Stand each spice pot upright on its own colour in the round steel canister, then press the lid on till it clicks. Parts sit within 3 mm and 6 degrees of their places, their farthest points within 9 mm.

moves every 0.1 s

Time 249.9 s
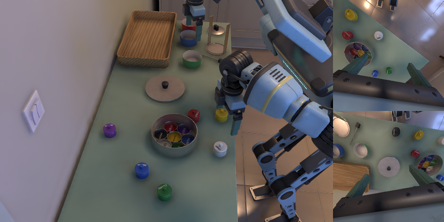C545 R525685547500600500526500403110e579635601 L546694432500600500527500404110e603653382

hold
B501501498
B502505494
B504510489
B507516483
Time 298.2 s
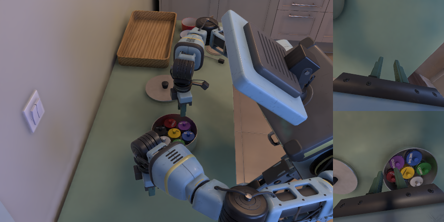C545 R512740488499600500523500403031e539691559 L485734393500600500523500403030e542673341

R486495547
R486500549
R486502548
R486503548
R486505548
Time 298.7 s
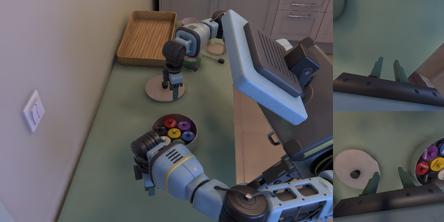C545 R504740515500600499523499403053e557690570 L485734393500600500523500403030e542673341

R486506548501500500500
R486508548
R487508546
R489508540
R491507532
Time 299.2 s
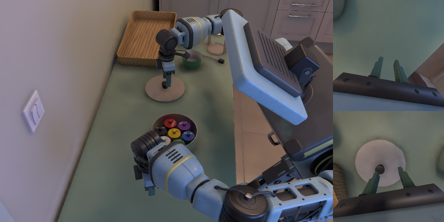C545 R497744539500600500523500403053e566689573 L485734393500600500523500403030e542673341

R493506523
R495504515
R498502507
hold
R500500500
hold
R500501500
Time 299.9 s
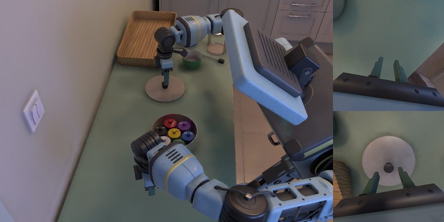C545 R495746544500600500523500403053e567689573 L485734393500600500523500403030e542673341

R500507499
R500513499
R499516500
R499517500
R500517500
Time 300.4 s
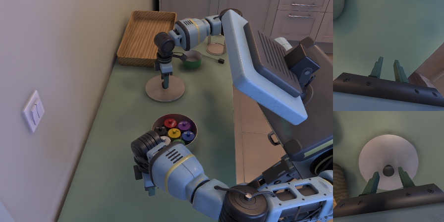C545 R495753544500600500523500403053e567690573 L485734393500600500523500403030e542673341

R500514500
R500510500
R500506500
R500503500
hold
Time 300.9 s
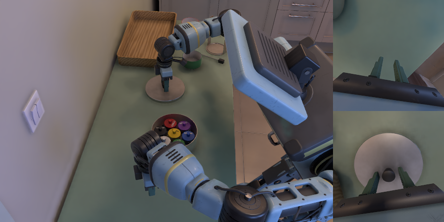C545 R495757544500600500523500403053e566690573 L485734393500600500523500403030e542673341

hold
R500500500500500500460
R500500500500500500460
R500500500500500500460
R500500500500500500468
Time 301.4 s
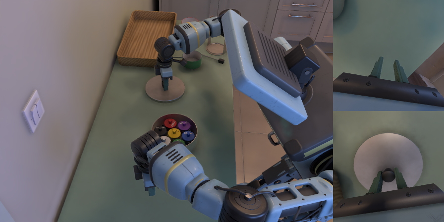C545 R495758544500600500523500403031e566690573 L485734393500600500523500403030e542673341

R500498500
R500492500
R500483499
R500473497
R501465493
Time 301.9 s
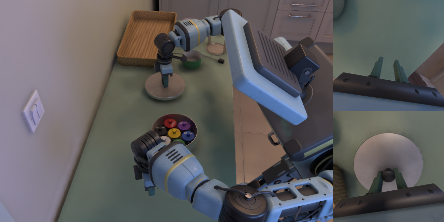C545 R495751544500600500523500403031e567690573 L485734393500600500523500403030e542673341

R503464481
R504468469
R505479458
R506491453
R505499457
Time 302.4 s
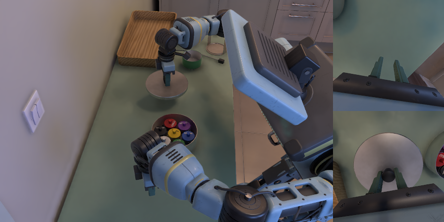C545 R498737526500600501523501403031e561690571 L485734393500600500523500403030e542673341

R504503465e482500493 Le501500500
R503504475
R502503484
R502502492
hold
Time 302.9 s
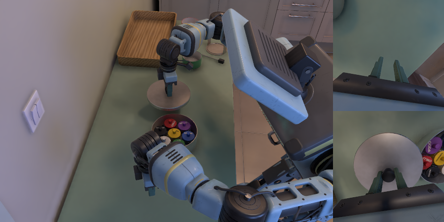C545 R499739514500600500523500403031e554690568 L485734393500600500523500403030e541673341

hold
hold
R501499492
R502499483
R503499471e481500491
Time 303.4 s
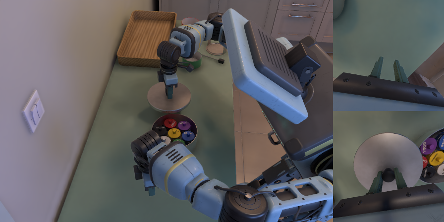C545 R500739509500600500523500403031e552691567 L485734393500600500523500403030e541673341

R505499461e475499487
R506499453
R507499448500500499500
R506500446
R506501448
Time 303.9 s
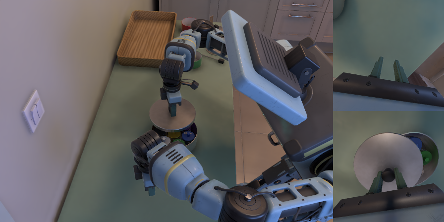C545 R504739482501600501523501403031e534692555 L485734393500600500523500403030e541673341

R506502456e471501472
R504503467499500500500e479499476
R502504478
R502505488
R501506496
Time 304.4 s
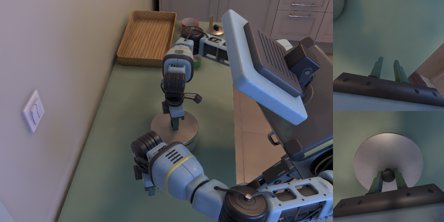C545 R505741468501600500523500403031e524693544 L485734393500600500523500403030e541673341

R500506499
R500507500
R500507500
R500507500
R500507500
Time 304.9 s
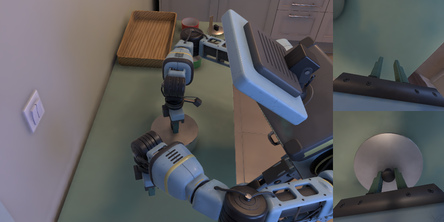C545 R505745468500600500523500403031e524694543 L485734393500600500523500403030e541673341

R500506500
R500505501
R501508501
R501510501
R501512501
R501513501
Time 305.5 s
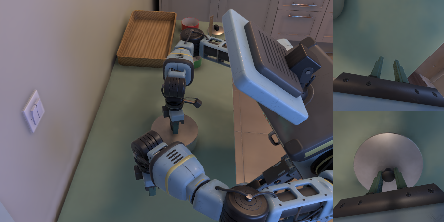C545 R505746468500600500523500403031e524695543 L485734393500600500523500403030e541673341

hold
hold
R501515501
R501516501
R501518501
R501519501
hold
R501519501
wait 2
R501513501
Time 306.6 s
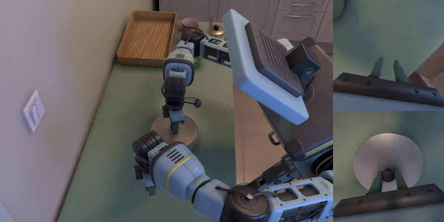C545 R505746468499600500523500403031e524695544 L486734393500600500523500403030e541673341

R501506501
R501502501
R501498501
hold
hold
R500499500500500500500
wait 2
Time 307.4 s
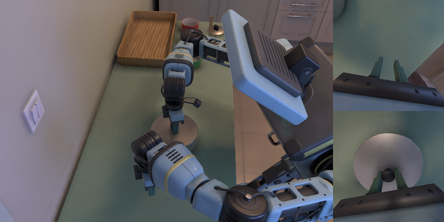C545 R505746468500600500523500403031e524695543 L485734393500600500523500403030e541673341

hold
R501500500500500500521
hold
hold
hold
hold
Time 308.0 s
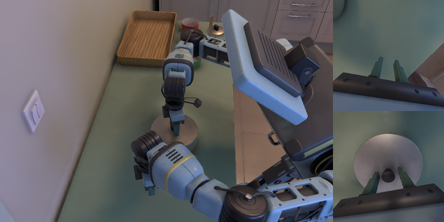C545 R505746468500600500523500403052e524695543 L485734393500600500523500403030e541673341

R500494501
R501487502
R502479504
R503472508
R506469516
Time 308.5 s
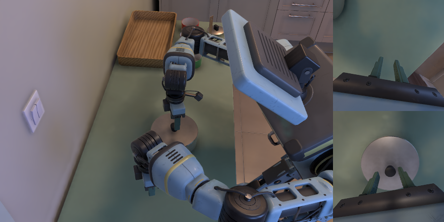C545 R506737470500600500523500403052e525692545 L485734393500600500523500403030e541673341

R509470525
R513475532
R514482535
R513489533
R511494529
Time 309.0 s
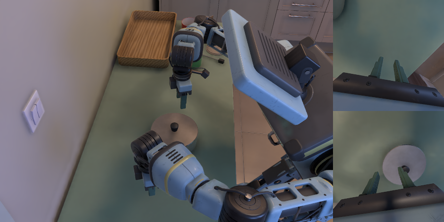C545 R512725486500600500523500403052e538688558 L485734393500600500523500403030e541673341

R509498522
R506499514
R503500507
hold
R500500500
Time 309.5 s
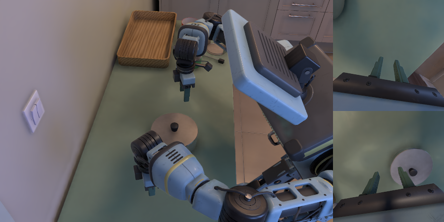C545 R515724494500600500523500403052e545688563 L485734393500600500523500403030e541673341

hold
hold
hold
hold
hold
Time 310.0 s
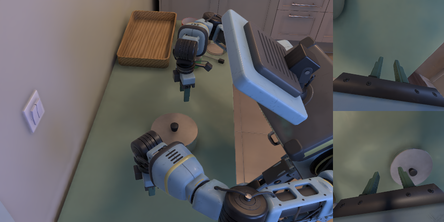C545 R515724493500600500523500403052e545688563 L485734393500600500523500403030e541673341

hold
hold
hold
hold
hold
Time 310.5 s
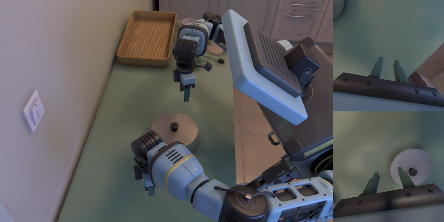C545 R515724493500600500523500403052e545688563 L485734393500600500523500403030e541673341

done
